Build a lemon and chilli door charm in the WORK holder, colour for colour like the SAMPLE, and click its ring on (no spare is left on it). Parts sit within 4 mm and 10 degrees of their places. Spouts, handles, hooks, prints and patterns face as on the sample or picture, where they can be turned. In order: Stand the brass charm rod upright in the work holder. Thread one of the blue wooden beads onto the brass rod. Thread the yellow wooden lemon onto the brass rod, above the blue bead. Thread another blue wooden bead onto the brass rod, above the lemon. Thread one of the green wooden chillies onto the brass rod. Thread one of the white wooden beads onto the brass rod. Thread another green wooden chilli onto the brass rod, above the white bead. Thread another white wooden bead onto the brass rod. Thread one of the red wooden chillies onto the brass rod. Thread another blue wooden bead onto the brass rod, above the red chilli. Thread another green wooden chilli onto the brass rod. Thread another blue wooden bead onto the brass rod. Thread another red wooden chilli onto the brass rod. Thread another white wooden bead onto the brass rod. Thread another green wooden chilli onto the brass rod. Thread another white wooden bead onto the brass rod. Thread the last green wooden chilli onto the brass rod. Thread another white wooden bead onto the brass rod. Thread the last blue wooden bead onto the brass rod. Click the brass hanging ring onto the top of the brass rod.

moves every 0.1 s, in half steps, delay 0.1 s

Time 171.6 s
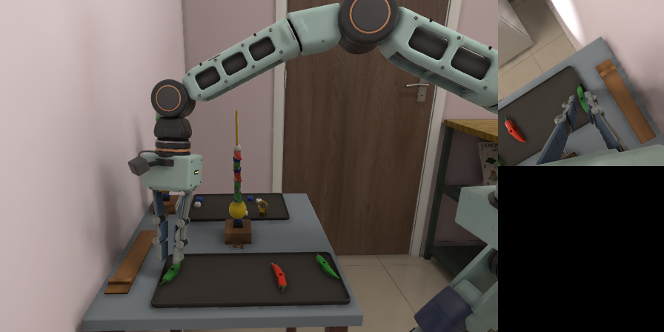C518 R463589394495598481403500526020e548489407

R500516500500496502500
R500530500500494502500
R500530500500496500500
R500520500
R500508500
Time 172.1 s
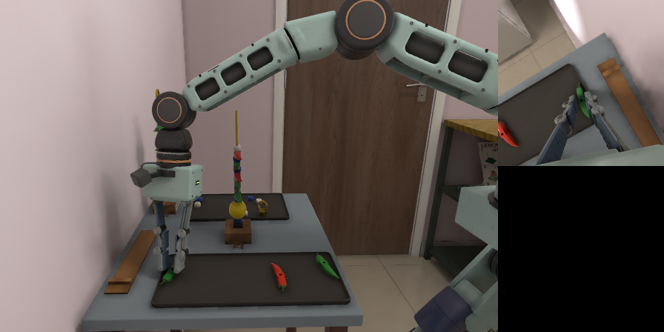C518 R463595394495598481403500523020e547491408

hold
hold
R500500500500500500489
hold
hold
hold
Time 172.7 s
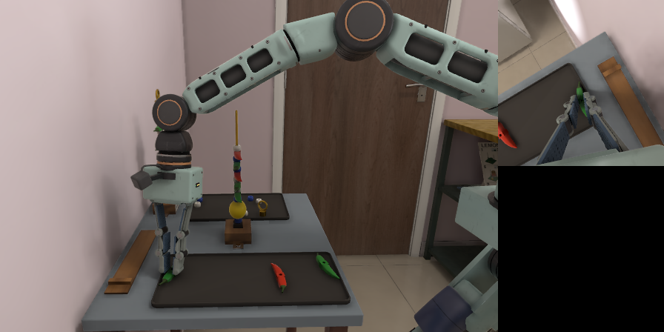C518 R463595394495598481403500523014e547492408

hold
R500500500500500500495
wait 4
R502472500
R506442504500498500500
R516416516500494500500
R524408528500490500500
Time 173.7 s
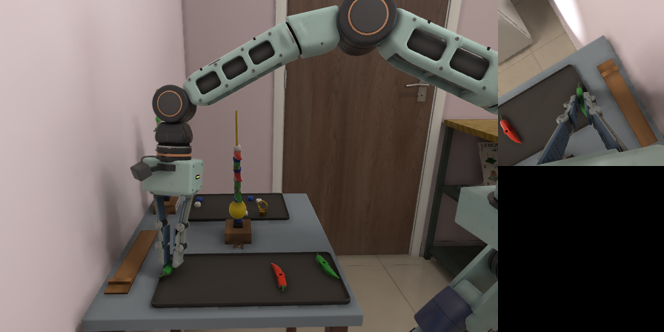C518 R464587395495598481403499522014e550485408

R528404538500490498500
R528404542500490498500
R526406546498490498500
R524406546498490498500
R522410546500490498500
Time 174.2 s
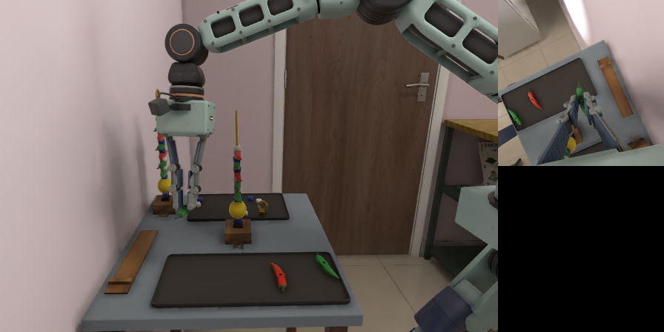C518 R471561406497598480401500513014e559474413

R522410548500492500500
R524410550500492500500
R524410552500492500500
R526414550500492498500
R532416552500492498500
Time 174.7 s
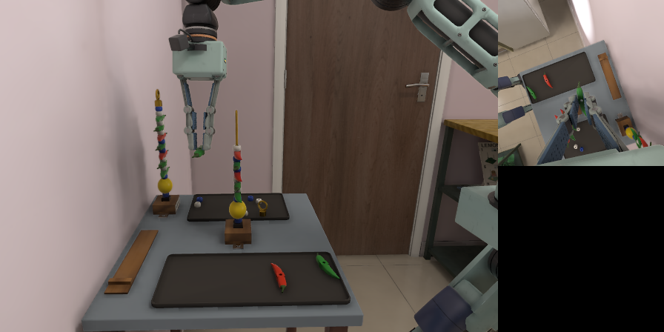C518 R477536419498598480400500505014e565469417

R544422552500492500500
R554430550500492500500
R560456540500494498500
R556482526500496498500
R536496510
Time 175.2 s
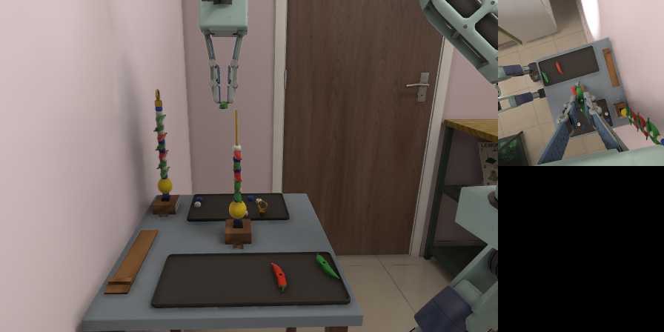C518 R491519432500598480400500499014e575462420

hold
hold
hold
R500506502500498500500
R500514502
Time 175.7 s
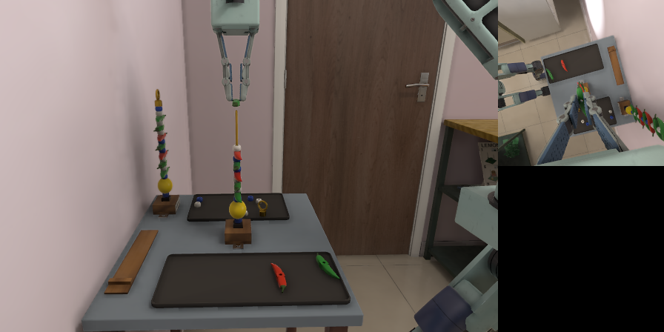C518 R494519433501598480400500498014e576461420

R498520500
R500524500
R500540500
R500562500
R500574500
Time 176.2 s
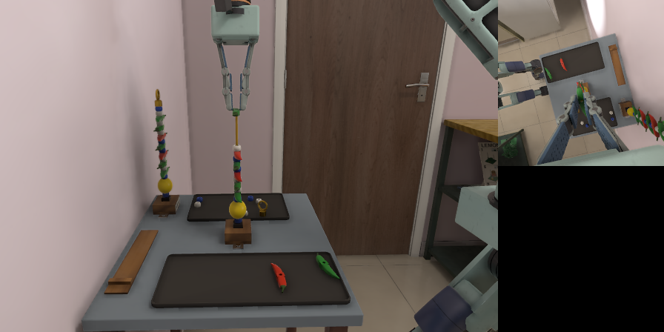C518 R494527433501598480400500498014e576461421

R500570500
R500548500
R500526500
R500510500
hold
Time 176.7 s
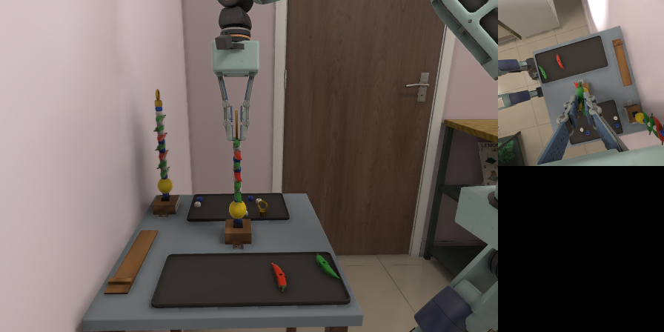C518 R494541433501598480400500498014e576461422

hold
R500502500500500500510
R500502500500500500508
hold
hold
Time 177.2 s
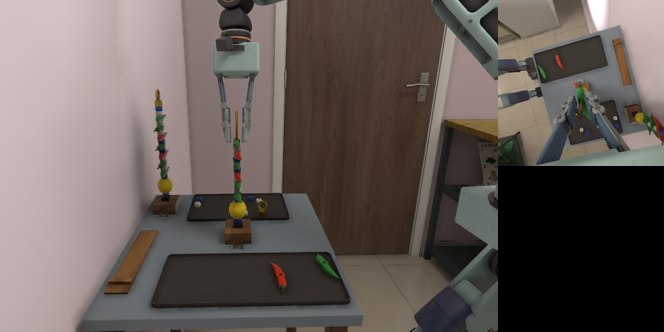C518 R494541433501598480400500498022e576461422

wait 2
R500486524
R500474550500500500503
R503476576494500500500
R505492588488500500500
R509524590486500500500
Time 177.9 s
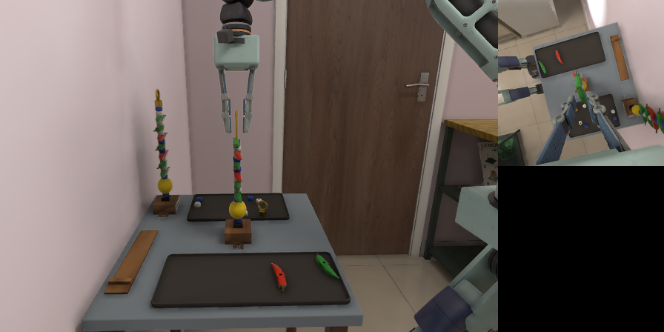C518 R494536445501597477400500498025e574467429

R515554584486500500500
R519572570486500500500
R519580562488500500500
R522586554490500500500
R522590546492500500500
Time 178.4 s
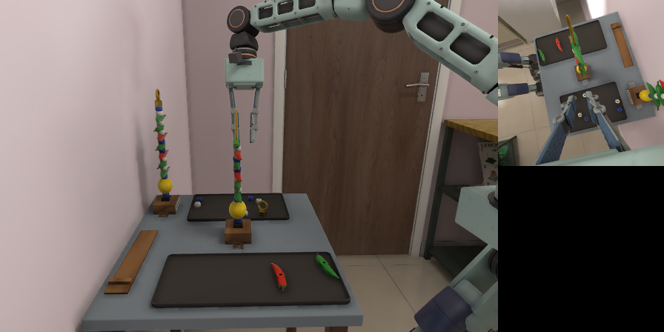C518 R498553465501594465400500497025e572482444

R524592540492500500500
R522592536494500500500
R522596534496498500500
R522594532
R518580528500500500500
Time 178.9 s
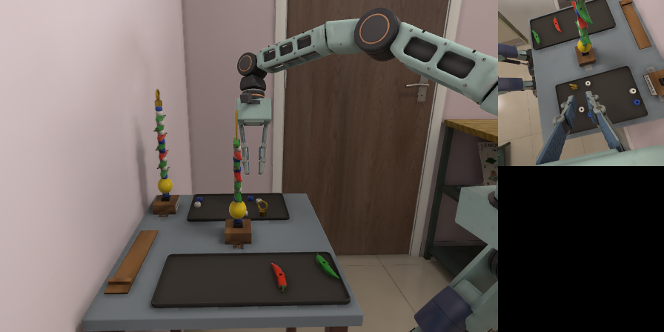C518 R505578475502591459400501496025e571496453

R514562524500500500500
R508534514
R502510504
R500498500
hold
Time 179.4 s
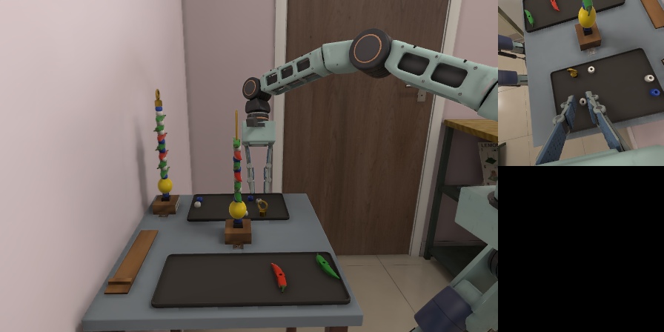C518 R507589479502591458400501496025e571501456

R500502500
R500516500
R500530500
R500530500
R498522500
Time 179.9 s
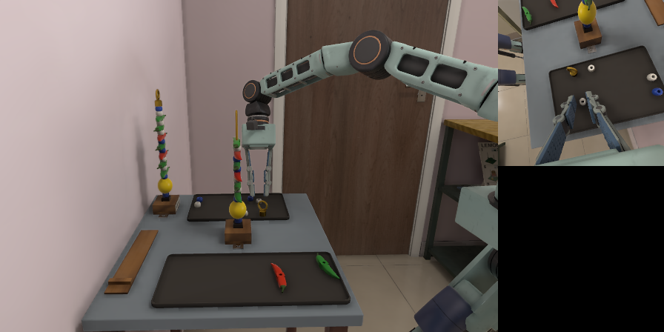C518 R507594479502591458400501496025e571504456

R498512500
R500506500500500500486
R502502500
R500502500
hold
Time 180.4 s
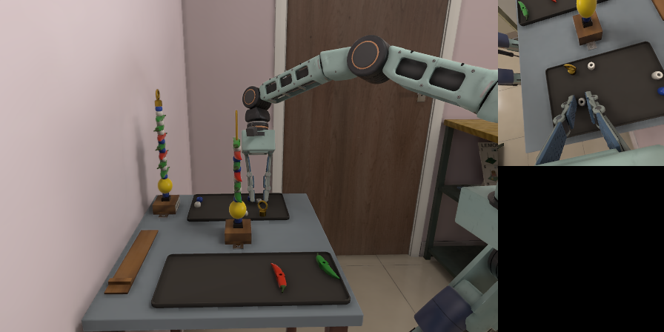C518 R507596479502591458400501496017e571505457

hold
hold
R500502500500500500494
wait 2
R500474498
R500442496
R496416486
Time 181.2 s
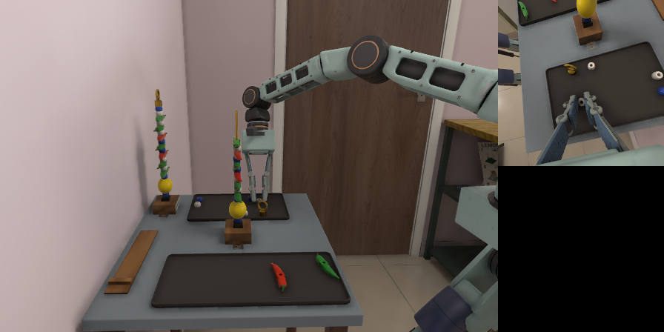C518 R507592479502591458400501496016e571501456

R494408472
R490402460
R488404454
R486408452
R486410450
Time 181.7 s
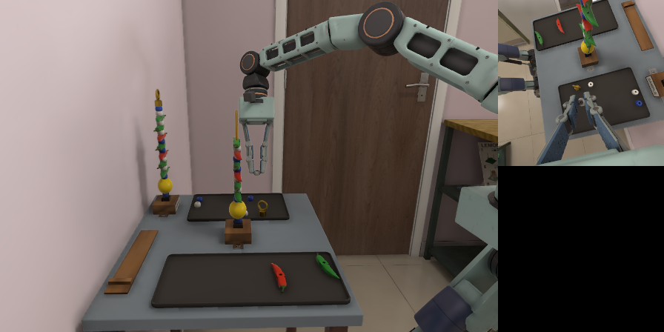C518 R505567470502591459400500496016e574485448

R486408450
R484408450
R484408450500502500500
R484410448
R484410448
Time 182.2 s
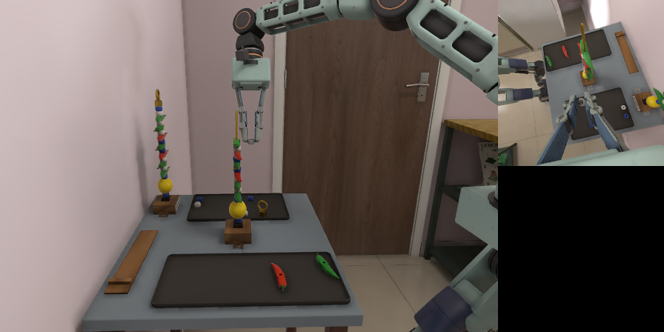C518 R501542456501591459400500497016e575474439

R480414444
R479422438
R479430432
R481452434
R482478442498502500500
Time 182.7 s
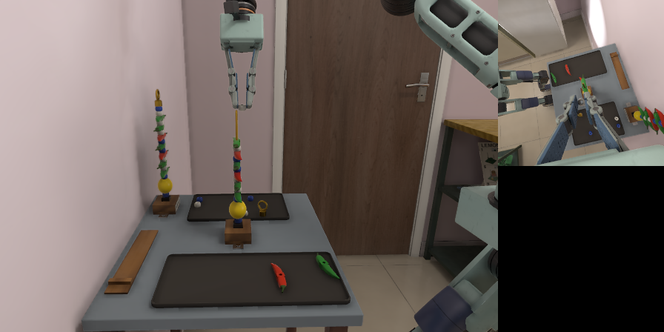C518 R495521440501591459400500497016e573469431

R488494464
hold
hold
hold
R500508500
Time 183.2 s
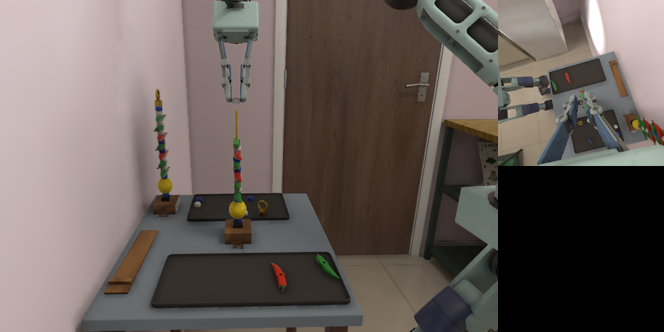C518 R493519433501591458400500498016e573468429

R500514500
R502516502
R502520500
R500532500
R500546500
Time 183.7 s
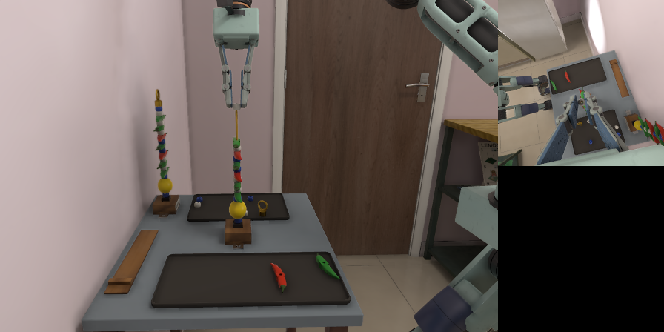C518 R494524433501591458400500498016e574467429

R500560502
R500566500
R500550500
R500526500
R500510500
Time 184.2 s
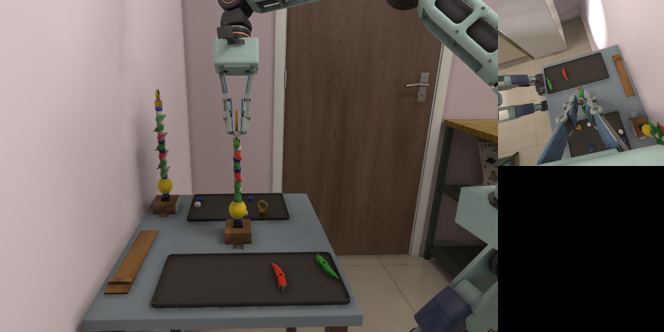C518 R494538433501591458400500498016e574468431

hold
hold
R500500500500500500510
R500500500500500500509
hold
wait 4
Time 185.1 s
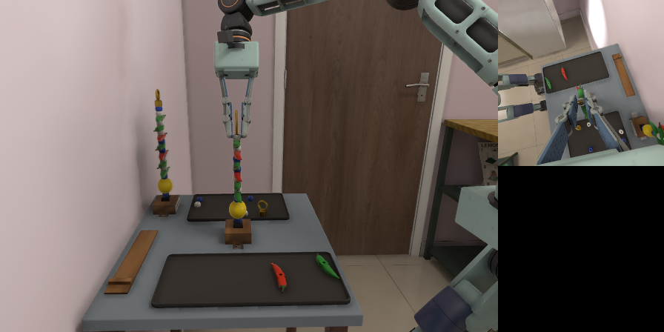C518 R494539433501591459400500498026e574468431

hold
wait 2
R500486522
R504474546500498500497
R523478562500496500500
R546492560500494500500
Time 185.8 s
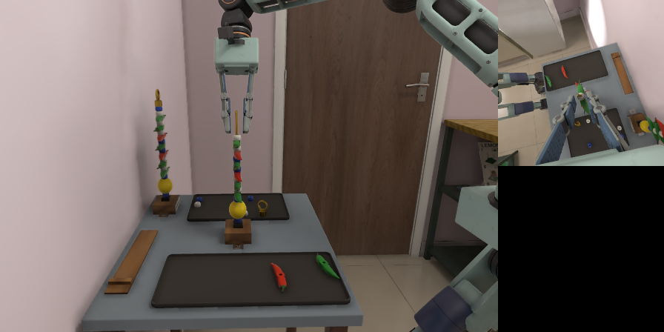C518 R494535440501591459400500497022e574470434

R566518533500494500500
R574546501500492500500
R566560471500490500500
R554566454500492498500
R546568444500494498500
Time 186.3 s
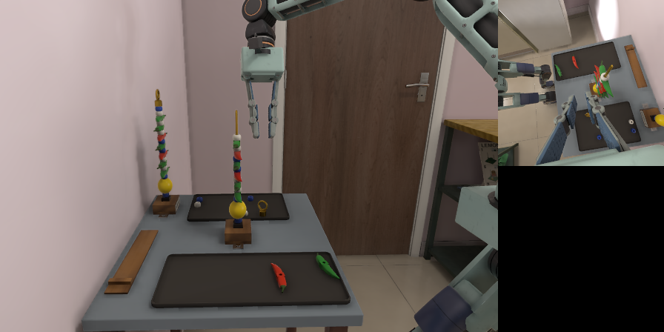C518 R512545442504591458400500490022e586461433

R542568440500494500500
R539568438500492500500
R537566436502492500500
R535566434502494498500
R535564434500496500500
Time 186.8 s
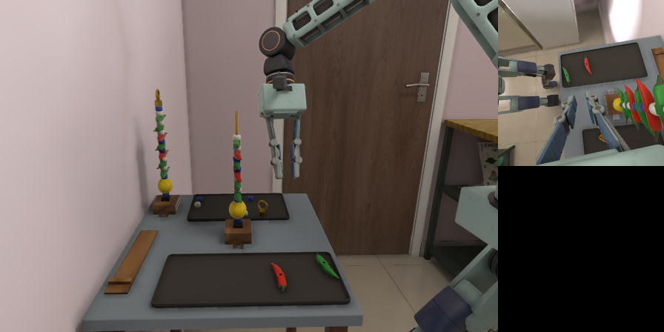C518 R523564425507591459401500484022e589456428

R535568436500496500500
R535566436500496500500
R537566434500496500500
R539564436500496500500
R536554448500496500500
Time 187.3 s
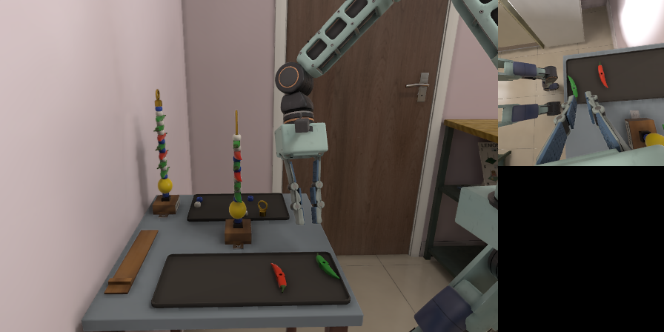C518 R532582408509591459402500480022e587457426

R528542460
R516522480
R504508494
R500500500
hold
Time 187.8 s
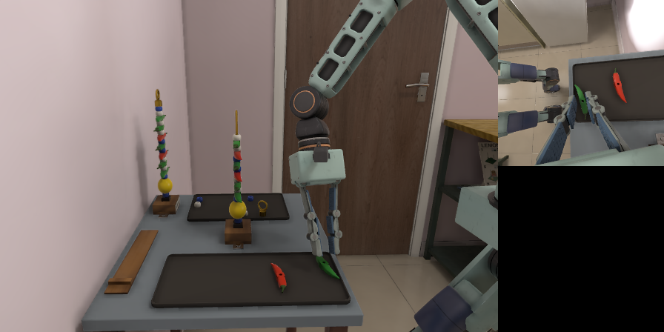C518 R537590401509591459402500479022e585457427

R500502500
R500514500
R500528502
R500530502
R500524500
R500514500
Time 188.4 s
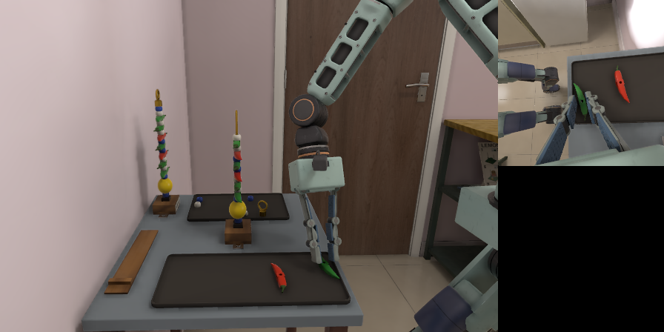C518 R538595401509591459402501479022e582461429

R500504500500500500487
R500502500
hold
R500502500
hold
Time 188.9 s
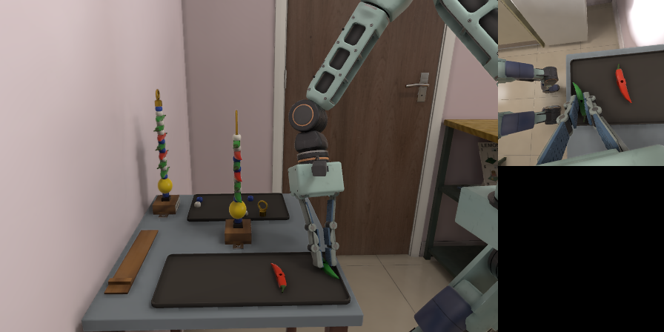C518 R537596401509591459402500479014e582461430

hold
R500502500500500500494
R500502500500500500504
hold
hold
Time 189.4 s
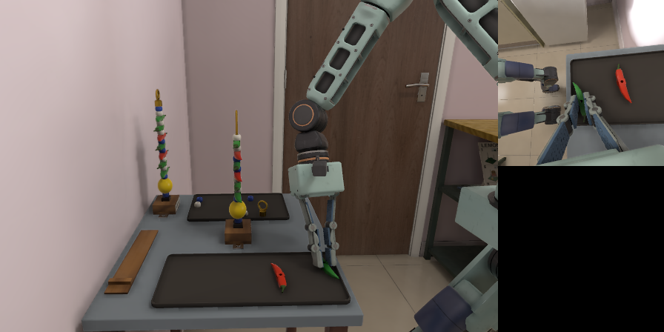C518 R537596401509591459402500479014e582461430

R498470500
R496438504500502500500
R484414512500506500500
R472404522500508500500
R464402530500506498500
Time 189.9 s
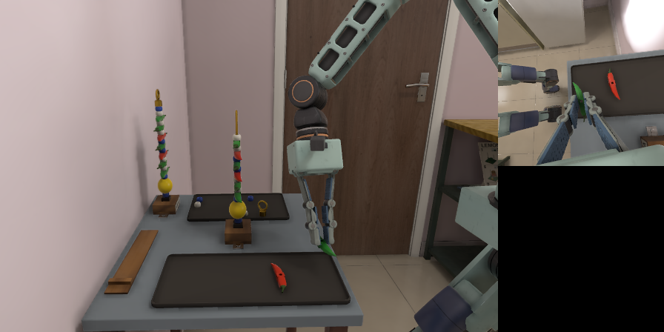C518 R534580403507591460402500483014e590453423

R460404536498506498500
R456406540498508500500
R456406540498508500500
R456406538500506500500
R456406540500506500500
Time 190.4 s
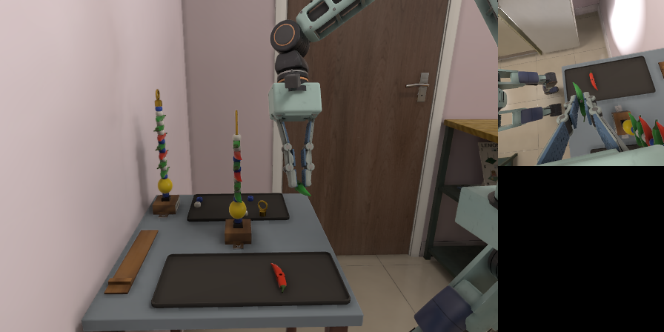C518 R523554413505591459401500489014e594450420

R456406540500506500500
R454408542498506500500
R450412542498506498500
R446416544498506500500
R436424545500506500500
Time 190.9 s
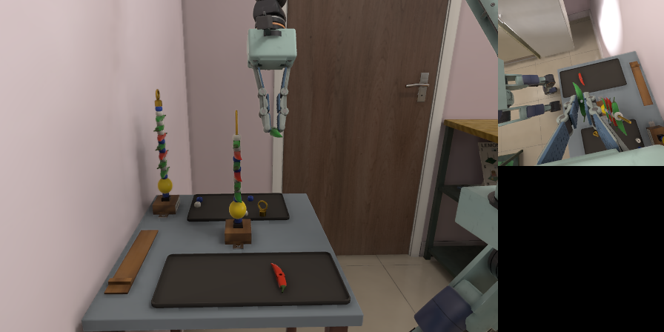C518 R510528424503591458400500494014e589454423

R430436547500506500500
R430466543
R438492533500504500500
R460504520
hold
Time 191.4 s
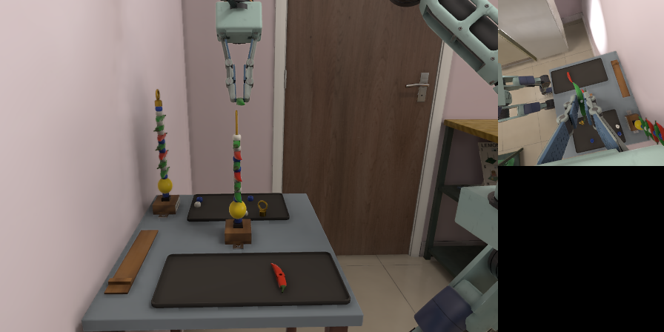C518 R494520434502591459400501498014e573468430

hold
hold
R498506500
R498512500
R500516500
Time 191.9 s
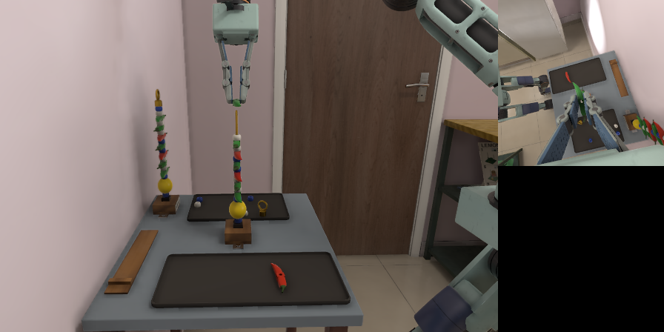C518 R493521434501591459400501498014e573468430

R500518500
R500528500
R500540500
R502550500
R500552500
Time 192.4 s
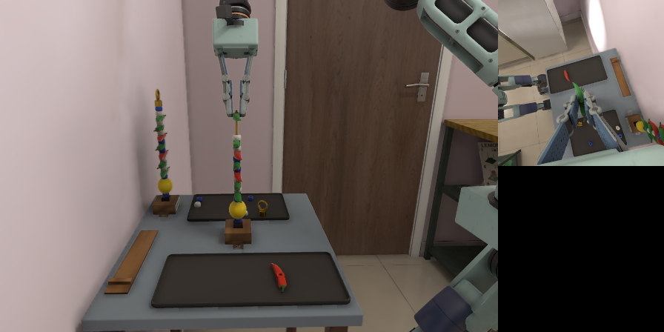C518 R494530434502591459400501498014e574468431

R500538500
R500520500
R500506500
R500502500
hold
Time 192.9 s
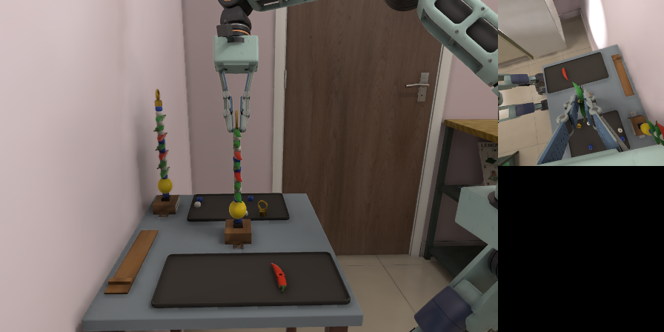C518 R494536434501591459400501498014e574468431

hold
R500500500500500500510
R500500500500500500508
hold
hold
hold
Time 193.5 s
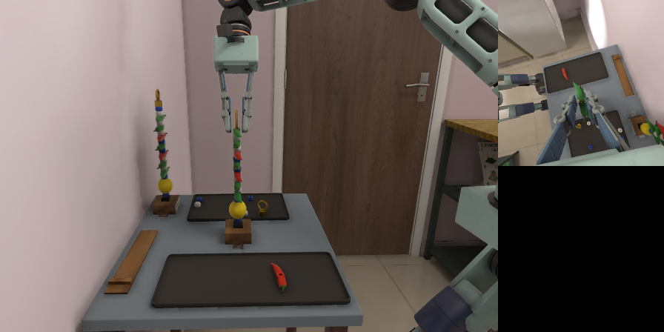C518 R494536434501591459400501498022e574468431

hold
R500486522
R500474548500502500503
R501478574500510500500
R503494584500518500500
R505528582500524500500
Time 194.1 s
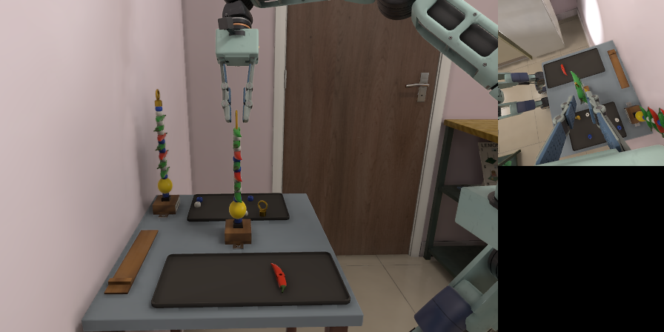C518 R494532448498591459400501505025e573473436

R505562570500526500500
R506584550500526500500
R504592534500526500500
R502596516500524500500
R502598506502522502500
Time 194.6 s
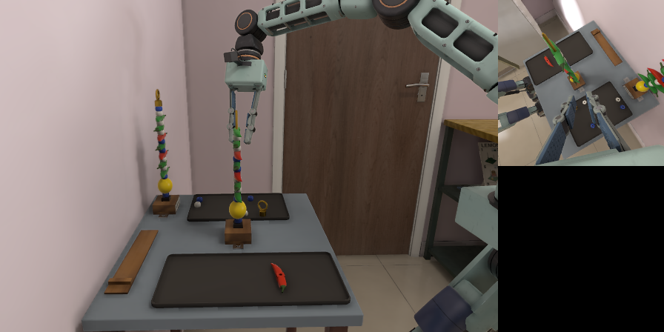C518 R495553460489591460404501528025e576476443

R504600500502522502500
R506600498502524500500
R506600498500522500500
R506596496500520500500
R508584498500516500500
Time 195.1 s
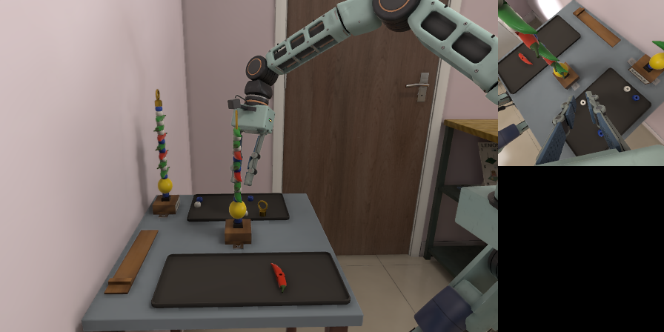C518 R496581460481591463412501547025e577478446

R506564498502512500500
R504534500502508500500
hold
hold
hold
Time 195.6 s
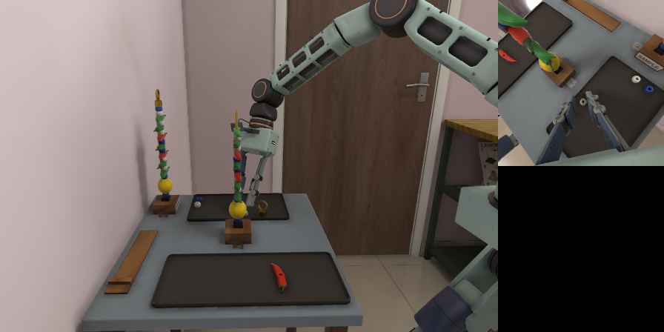C518 R497590460479591465415500553025e577480447

R500516500
R500530500
R498532500
R500522500
R500514500
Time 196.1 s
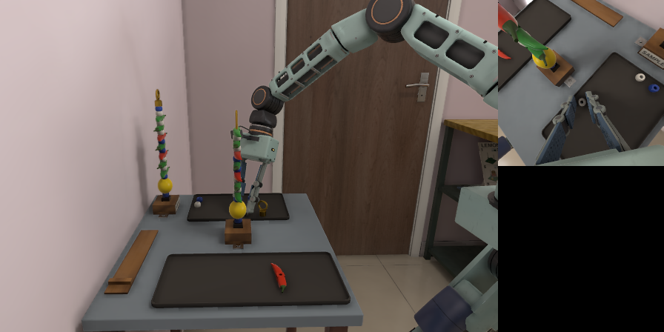C518 R497595460479591465415500552025e576483449

R500506500500500500486
R500502500
R500502500
hold
hold
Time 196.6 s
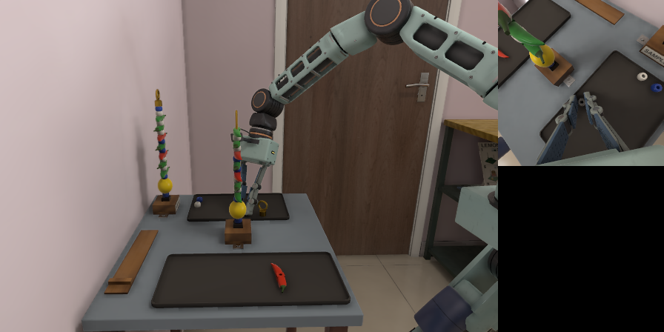C518 R497596460479591465415500552017e575483449

R500502500500500500493
R500502500500500500504
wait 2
R500476500
R500448500500502500500
R500418498500504500500
R500406494500506500500
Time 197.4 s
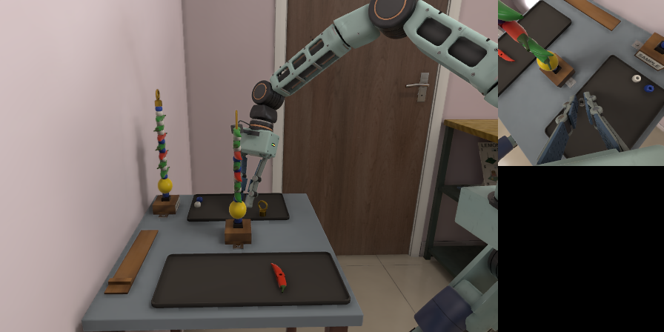C518 R497589460478591465416500553017e577480448

R502400492500508500500
R506402490498508500500
R510402488498508500500
R510402488498506500500
R510402486500506500500
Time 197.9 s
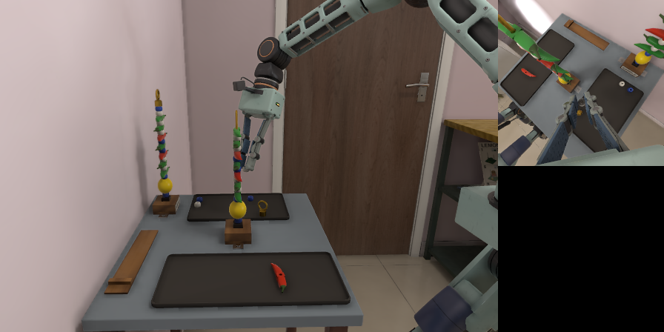C518 R499559457474591467420499560017e586463437

R508404484500506498500
R504404478500506498500
R500404474498506500500
R498408466498506500500
R492414458498506500500
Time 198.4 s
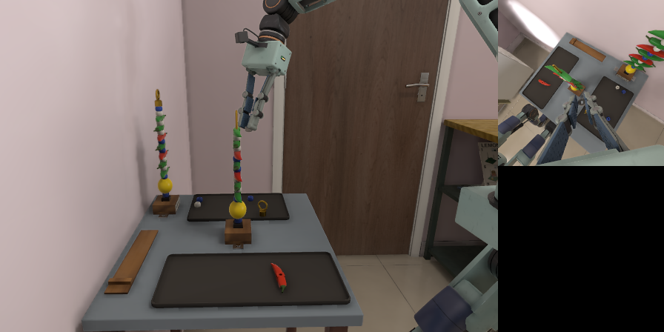C518 R500533450473591469424500565017e593454427

R482424444500506500500
R477440434500506500500
R475464436500506500500
R474484448
R484496468498502500500
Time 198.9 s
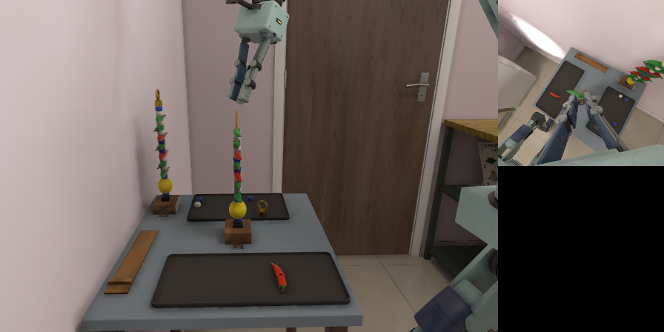C518 R494519435471591471428499569017e594450418

hold
hold
R500500502
hold
R500506500
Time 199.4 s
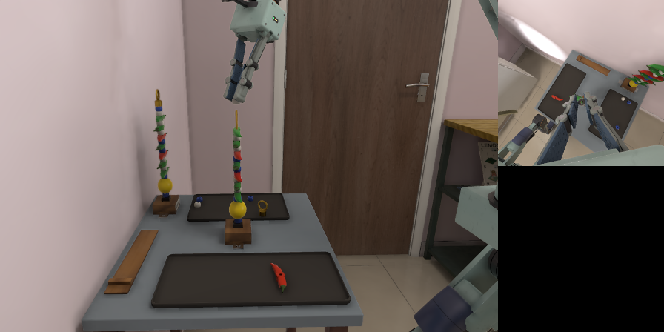C518 R494519433471591470428500569017e594450418

R500514500
R500516500
R500516502
R500520502
R500528500
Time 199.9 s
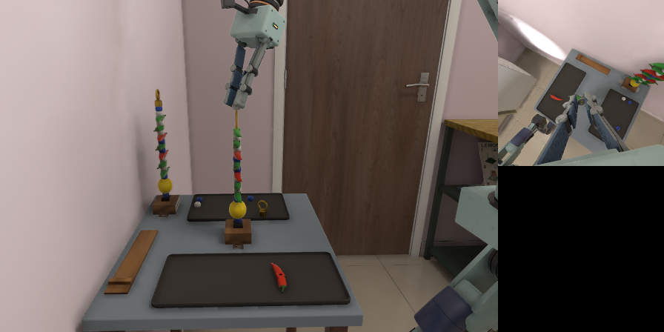C518 R494523433471591470428500569017e593450419

R500540500
R500544500
R500534500
R500518500
R500508500
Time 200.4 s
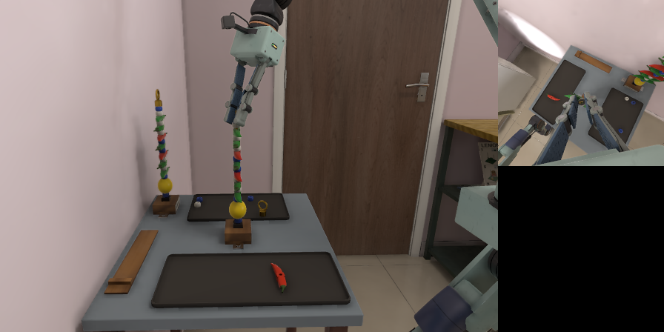C518 R494532433471591470428500569017e592451420

hold
hold
R500502500500500500510
R500502500500500500508
hold
hold
